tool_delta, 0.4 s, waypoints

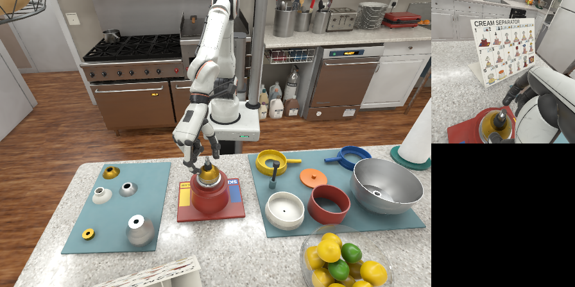R -43 539 547, 29 94 -19, -65 5 -76, 41, tips 22 24 169, 22 109 171, 9 64 91, -14 60 81, -32 59 73. Base. Camera 1653, -2 64 77, 100 3 0

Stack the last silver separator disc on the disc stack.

R508505440500500500501t500499500i500500499m500498513r500496509l501497509 B500500500
